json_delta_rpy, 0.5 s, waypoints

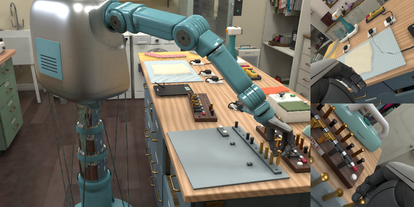R 155 -833 84, -14 -16 -98, 75 -66 0, 3, tips 15 39 125, 24 57 125, 6 58 126. L 481 320 223, 0 0 -100, -97 26 0, 60, tips 15 -9 125, 21 -84 126, 4 -85 125. Base. Camera -800 -1141 632, 69 62 -37, 67 -74 0

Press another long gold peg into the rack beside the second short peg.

{"right": {"position": {"x": 37.5, "y": 57.9, "z": 55.5}, "rotation": {"roll": -0.1, "pitch": 0.0, "yaw": 0.9}, "grip": 0.00, "thumb": {"thumb_x": 1.0, "thumb_y": 10.5, "thumb_z": -3.5}, "index": {"index_x": -1.0, "index_y": -5.5, "index_z": -1.9}, "middle": {"middle_x": -0.1, "middle_y": -5.5, "middle_z": -2.5}}, "left": {"position": {"x": 0.0, "y": 0.2, "z": -0.1}, "grip": 0.63, "thumb": {"thumb_x": 0.1, "thumb_y": 0.3, "thumb_z": 0.0}, "index": {"index_x": 0.0, "index_y": -0.2, "index_z": 0.0}, "middle": {"middle_x": 0.0, "middle_y": -0.1, "middle_z": -0.1}}, "base": {"forward": -0.1, "left": -0.1, "turn_left": 0.0}}
